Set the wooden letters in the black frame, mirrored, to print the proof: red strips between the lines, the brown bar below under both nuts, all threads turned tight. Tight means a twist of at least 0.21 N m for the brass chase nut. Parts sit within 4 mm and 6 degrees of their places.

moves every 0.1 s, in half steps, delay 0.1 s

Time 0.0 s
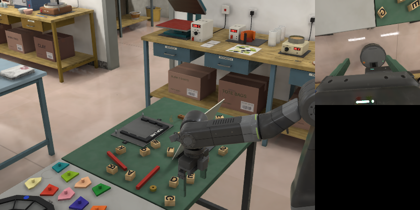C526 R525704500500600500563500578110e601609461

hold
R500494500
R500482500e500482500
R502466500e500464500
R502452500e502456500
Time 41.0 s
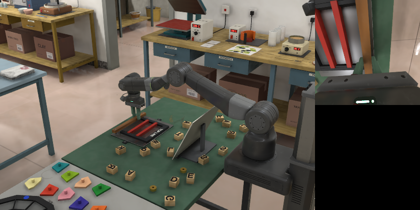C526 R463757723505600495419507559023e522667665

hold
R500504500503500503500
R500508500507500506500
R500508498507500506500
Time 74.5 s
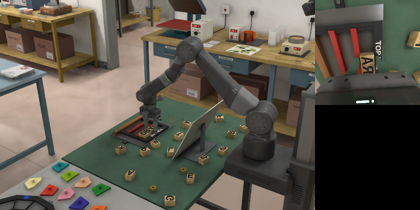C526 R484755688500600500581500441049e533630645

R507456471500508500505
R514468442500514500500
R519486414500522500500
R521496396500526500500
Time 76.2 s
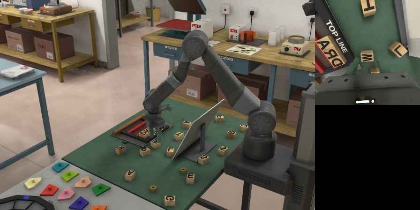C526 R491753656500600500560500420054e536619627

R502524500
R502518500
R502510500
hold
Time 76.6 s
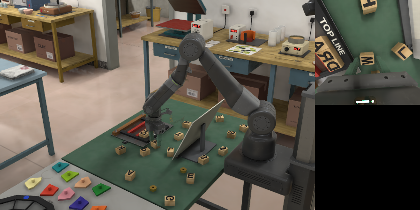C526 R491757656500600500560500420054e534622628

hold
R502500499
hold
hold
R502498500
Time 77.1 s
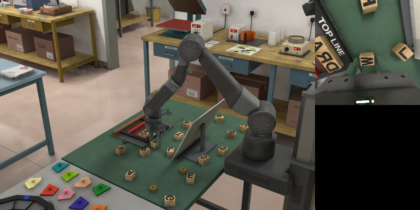C526 R491758656500600500560500420054e533622628

R502498500500500500476
hold
hold
hold
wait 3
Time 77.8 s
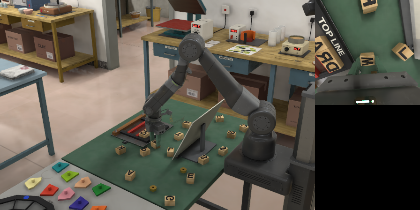C526 R491758656500600500560500420041e533622628

hold
R502486500
R502470500500498500500
R503446503502492500500
R502432507501482502500
R500446516500458502500
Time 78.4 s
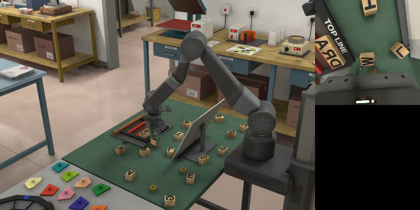C526 R491750656500600501564501423041e539616626

R499472529500432500500
R499490537502410500500
R498496541501398502500
R500498543501394504500
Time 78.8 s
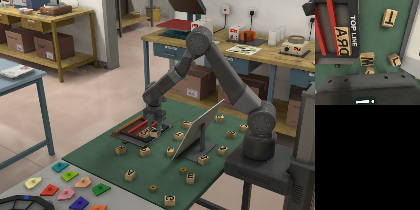C526 R490745662499600501591501459041e541615629

R500498543501392504500
R500498543499392504500
R500498541500392502500
R500498541500392502500
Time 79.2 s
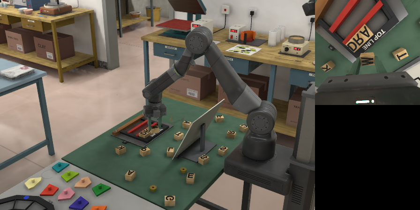C526 R490744671496600498593504537041e541617635

R500498541498392501500
R500500541498392501500
R500498541498392501500
R502498542498392501500
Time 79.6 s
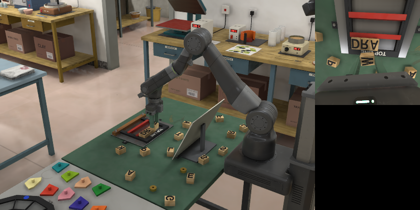C526 R489744680498600494538506592041e540620641

R502498542496392499500
R502500542498394500500
R502498542498398500500
R502500533499414498500
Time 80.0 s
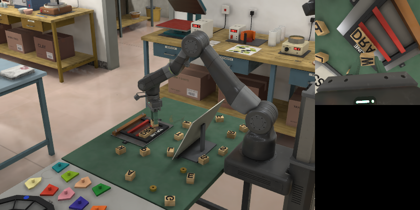C526 R489744690504600492459509591041e539624647

R502502525499436498500
R501506513500462500500
R503508505500484500500
R502506500500494500500
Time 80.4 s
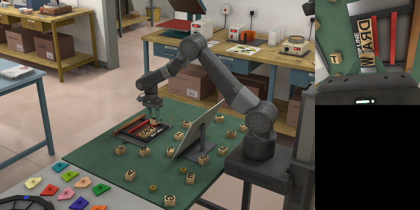C526 R489745695509599494421511561041e537628650

hold
hold
hold
R502506499
R500514498
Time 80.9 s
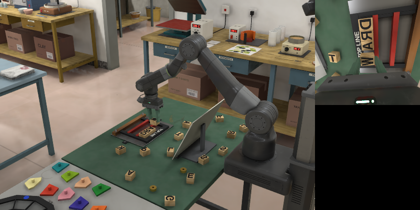C526 R490746696509599494420511559041e536629650

R500520498
R500520498
R500518498
R499512498
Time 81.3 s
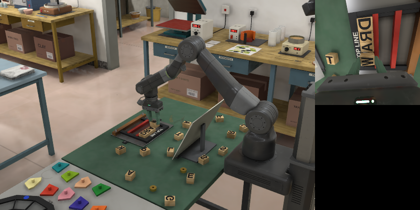C526 R489750695509599494420511559041e535631651

R498506500500500502500
R498504500501500502500
R500504500503500505500
R502508499506500508500
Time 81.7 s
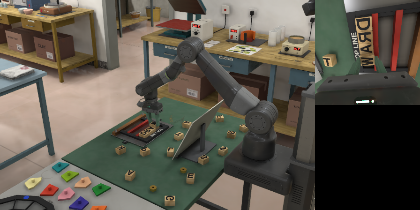C526 R489753695508599494420510559041e534632651

R502510499508500510500
R502510499508500510500
R502510499504500507500
R502508500
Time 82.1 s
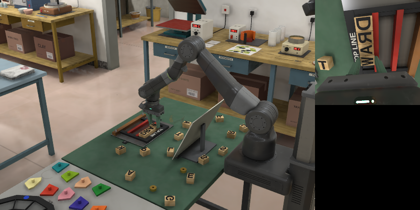C526 R489755695502600499419502559041e535630650

R502506500
R500500498501500502500
R500500498
hold
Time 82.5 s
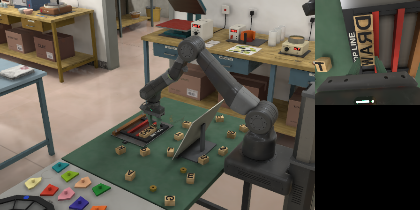C526 R489756695500600500419500559041e535630650

R502500500500500500510
R502500500500500500508
hold
hold
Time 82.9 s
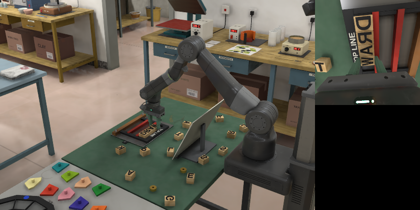C526 R489756695500600500419500559051e535630650

hold
hold
hold
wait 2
R502482499
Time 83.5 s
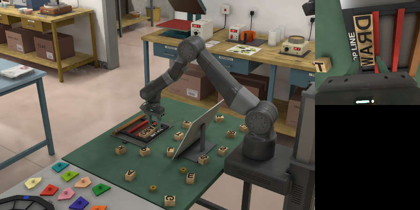C526 R489756695500600500419500559049e535630650

R504466499500500500505
R521458497500492500500
R544458498500482500500
R581472497500468500500
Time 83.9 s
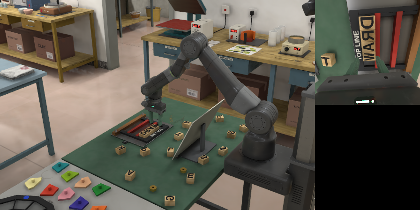C526 R492750695500600500417500555049e538626649

R612490496500456500500
R630500497500450500500
R635500496500446500500
R637498494500444500500
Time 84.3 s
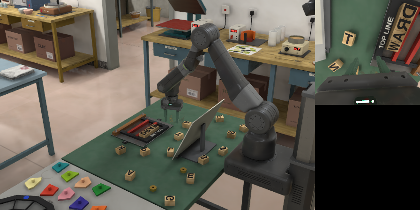C526 R516748694499600500403499525054e549616649

R635498494500446498500
R616502495500454498500
R591508497500462498500
R556514497500476498500
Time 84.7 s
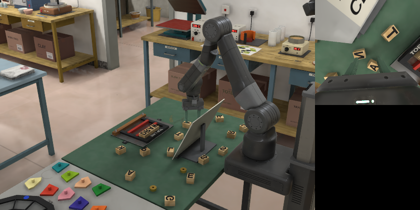C526 R543748694499600500401499488054e562609651

R526520496500490500500
R507518498
R502510499
hold
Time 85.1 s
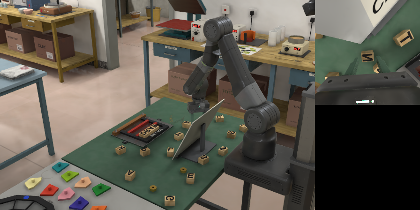C526 R548752693499600500402499481054e564610654

R500500498
hold
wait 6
R500506498
R500516498
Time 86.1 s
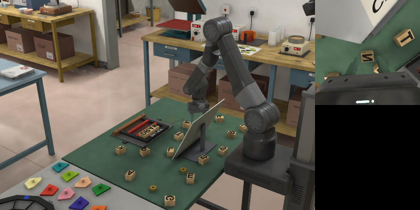C526 R548752693500600500402500481054e563610655

R500522498
R500524500
R500518498
R502512499
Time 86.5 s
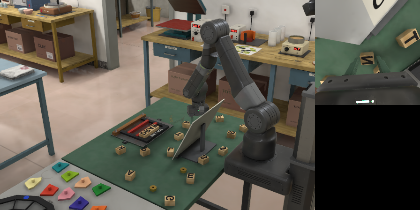C526 R548757693500600500402500481054e561613657

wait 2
R500498498
hold
R500498498500498498476
hold
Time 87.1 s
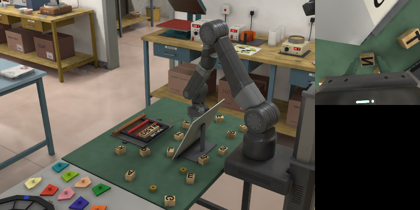C526 R548758693500600500402500481054e560615658

hold
hold
hold
hold
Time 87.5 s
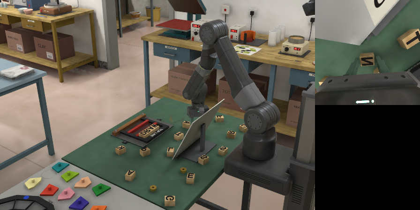C526 R548758693500600500402500480041e560615658

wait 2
R500488498
R500474498
R499450498502502500500
R490434500500506500500
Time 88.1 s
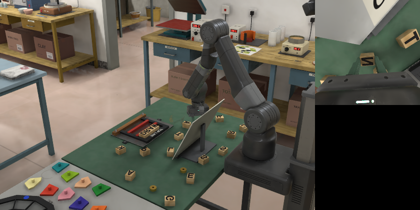C526 R548756693500600500402500480041e561613656

R464446504500516498500
R438470510501528496500
R410490515499540496500
R391496517499548496500
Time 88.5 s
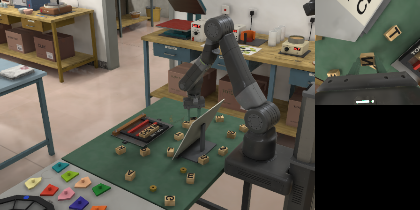C526 R540745695502600501400502492041e563609650

R381500516499552494500
R381498516499552494500
R383498515499552496500
R391498515497550495500
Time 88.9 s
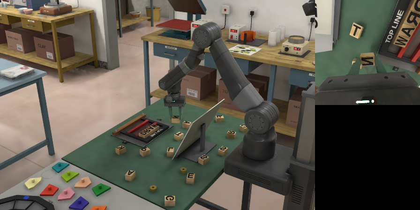C526 R515745699507600498405507529041e550617651

R411500511497540497500
R436502509499528498500
R466504504500516500500
R489506502
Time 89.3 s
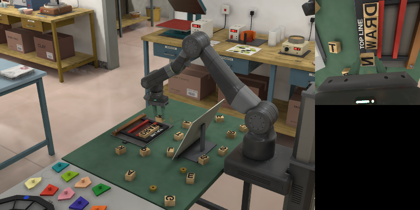C526 R495745701509599494418511556041e539627653

R500504500
R502502500
hold
hold
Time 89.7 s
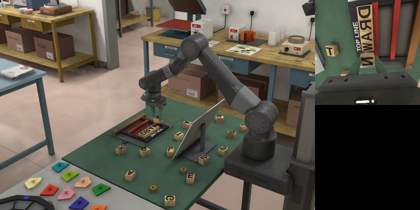C526 R494746702509599494419510558041e538629653

R500498498
hold
R502500499
R502506499
R502514499500502500500
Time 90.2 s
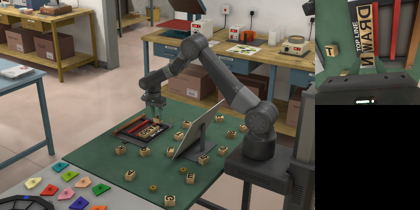C526 R494747702508599494419510558041e538629653

R502518499
R502518499
R500516498
R499512498
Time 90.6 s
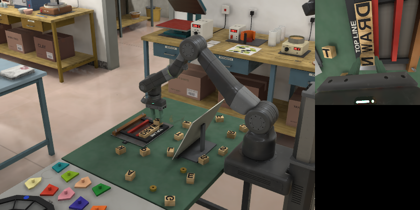C526 R494751702509599494420511559041e537631654

R497508497
R498504500
R500506500503500505500
R500508498506500510500
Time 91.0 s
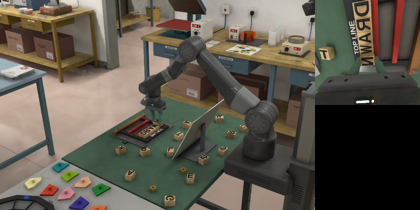C526 R493753701508599494420510559041e536632655

R502510499508500510500
R502510499508500510500
R500510498
R500506498503500503500
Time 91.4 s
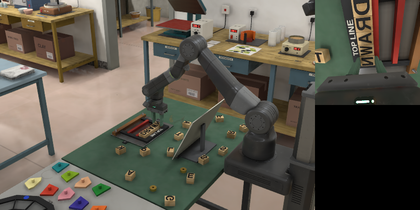C526 R494755701501600499419501559041e537630654

R500504498
hold
hold
R500500498500500502510
R500500498500500502508
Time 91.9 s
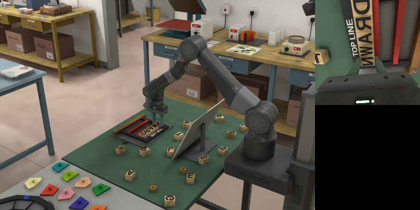C526 R494756701501600500419500559041e537630654

hold
hold
hold
hold
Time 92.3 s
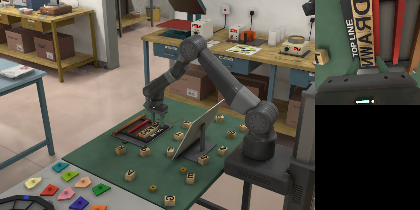C526 R493756701500600500419500559049e537630654

hold
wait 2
R502484499
R501468496500502500505
R498458483500506500500
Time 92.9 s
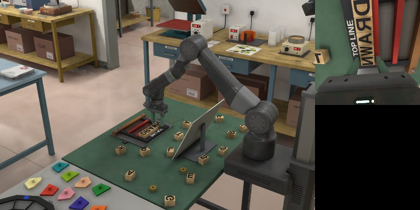C526 R493754701500600500419500559049e537630653

R491458461500512500500
R481470425500524500500
R472488396500534500500
R468498379500540500500
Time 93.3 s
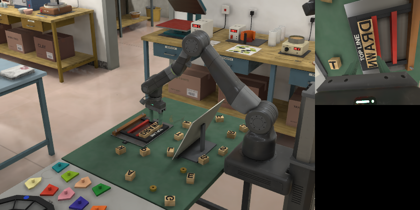C526 R489747686500600500431500572054e539623643

R467500373500544500500
R466500370500544500500
R466498370500544500500
R466498370498544500500
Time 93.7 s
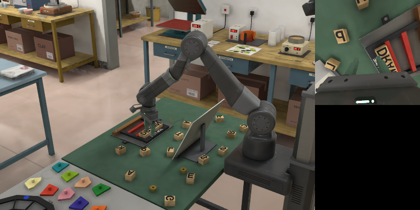C526 R482747662500600501454499589054e536620631

R468500371498544500500
R466500370500544502500
R466498370500546502500
R467498373498546500500
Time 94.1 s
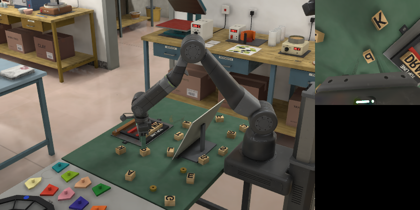C526 R474747630500600501490499599054e533620611

R467500373498544500500
R467500373500544502500
R468498377500542502500
R472500394498536501500
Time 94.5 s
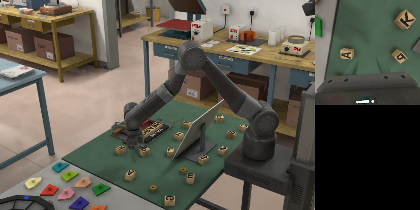C526 R467748606500600501519499598054e531622599

R479506419498530500500
R489514452498518500500
R497520479
R501514494500502502500
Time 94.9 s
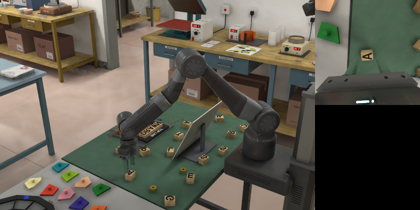C526 R463750590501600500536499593054e529626589

R502508500
hold
hold
hold
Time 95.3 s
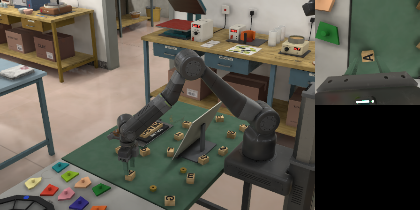C526 R463752590500600500537500593054e528627588

hold
hold
R504498501
R503498503
R503498503
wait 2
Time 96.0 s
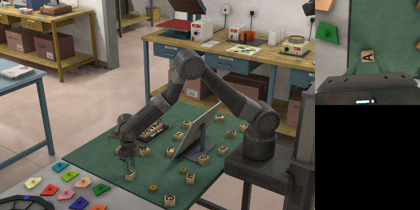C526 R463752591500600500537500593054e528627589

R502506499
R504514499
R504522501
R502522500
R502518500
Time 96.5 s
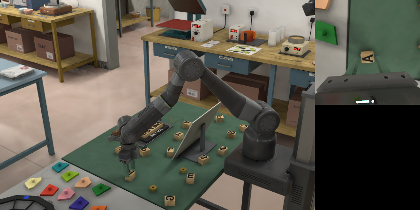C526 R463755590500600500537500593054e527629588

R502510500
hold
hold
R502498500
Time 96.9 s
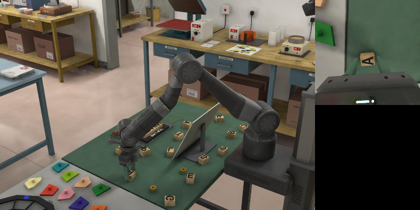C526 R463758590500600500537500593054e525631588

hold
R502498500500500500476
hold
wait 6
R504484501
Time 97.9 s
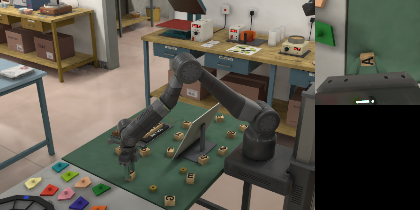C526 R463758590500600500537500593041e525631588

R504468501
R502444507500496500500
R502432519498492500500
R503446548498482501500
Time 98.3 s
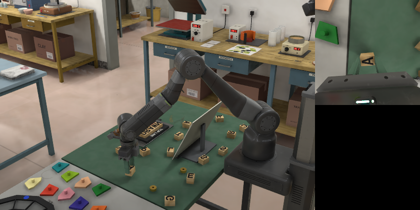C526 R463749591500600500535500594041e528627589

R503474581498468501500
R502492610498456500500
R500496626496450499500
R501498632496448501500
